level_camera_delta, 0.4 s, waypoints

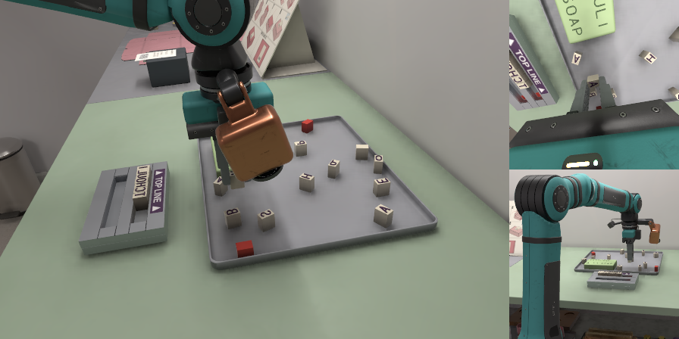R -48 286 458, 0 100 0, 98 0 18, 19. Camera 349, -4 52 85, 100 8 0

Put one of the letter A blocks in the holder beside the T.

R396481481500500500481
